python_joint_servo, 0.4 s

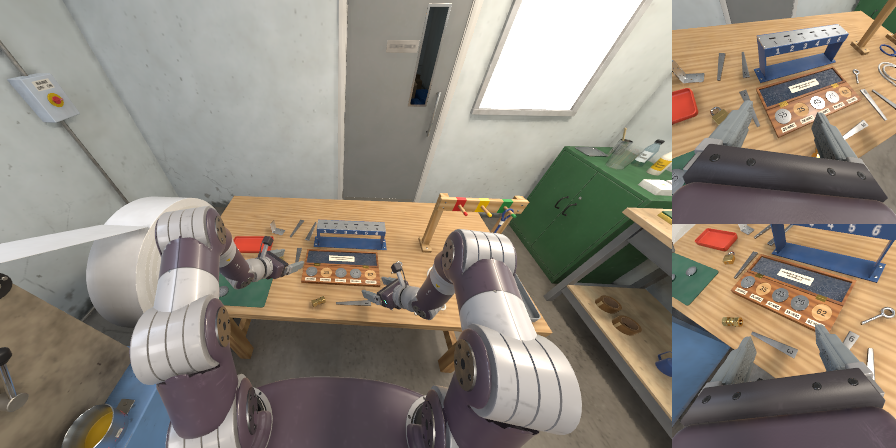R joints 9 16 58 101 129 46 8, 455 -122 995, 59 48 -65, 61 -79 -3, 84. L joints 17 29 34 104 122 48 12, 534 189 1042, 70 -44 -56, -55 -83 -3, 84. Torso joints 821. Base. Camera 25 3 1703, 73 3 -68, 4 -100 0
right.servo_j([0.150, 0.272, 1.019, 1.758, 2.248, 0.800, 0.133])
right.gripper.move(0.084)
left.servo_j([0.303, 0.513, 0.588, 1.809, 2.130, 0.838, 0.201])
left.gripper.move(0.084)
torso.move(0.821)
base.move(0.000, 0.000, 0.000)

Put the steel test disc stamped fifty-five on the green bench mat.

right.servo_j([0.069, 0.633, 0.907, 1.373, 2.201, 0.782, 0.237])
left.servo_j([0.233, 0.854, 0.504, 1.498, 1.931, 0.809, 0.308])
